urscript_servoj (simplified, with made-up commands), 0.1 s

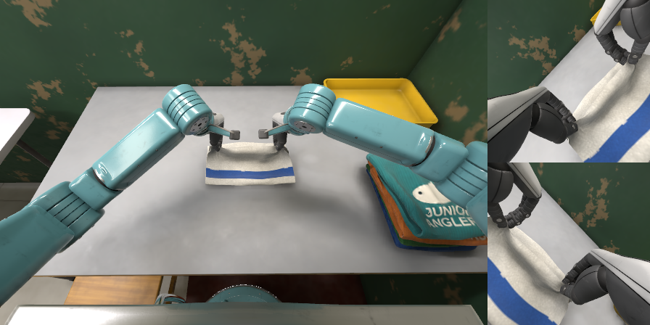R joints 67 30 -72 103 37 -81 62, 526 -97 60, -12 0 -99, 99 10 -12, 0, tips 15 43 123, 19 56 125, 4 53 124. L joints 50 17 -49 101 22 -91 45, 525 74 59, -12 0 -99, -99 11 11, 0, tips 16 -42 122, 18 -55 124, 4 -52 123. Torso joints 270. Base. Head 0 56. Camera 154 0 532, 56 0 -83, 0 -100 0
right: servoj([1.1655, 0.5214, -1.2569, 1.7905, 0.6418, -1.4149, 1.0812])
right: rq_move(255)
right: set_thumb([0.015, 0.043, 0.123])
right: set_index([0.019, 0.056, 0.125])
right: set_middle([0.004, 0.053, 0.124])
left: servoj([0.8650, 0.3012, -0.8578, 1.7597, 0.3770, -1.5928, 0.7865])
left: rq_move(255)
left: set_thumb([0.016, -0.042, 0.122])
left: set_index([0.018, -0.055, 0.124])
left: set_middle([0.004, -0.052, 0.123])
set_torso([0.270])
set_base([0.000, 0.000, 0.0000])
set_head([0.0005, 0.9797])

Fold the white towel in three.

right: servoj([1.1555, 0.5031, -1.2599, 1.7273, 0.6472, -1.3801, 1.0540])
right: set_thumb([0.018, 0.065, 0.113])
right: set_index([0.019, 0.038, 0.118])
right: set_middle([0.005, 0.048, 0.121])
left: servoj([0.8688, 0.2864, -0.8577, 1.6897, 0.3901, -1.5583, 0.7652])
left: set_thumb([0.019, -0.062, 0.113])
left: set_index([0.020, -0.038, 0.117])
left: set_middle([0.004, -0.049, 0.121])
set_head([0.0007, 0.9784])
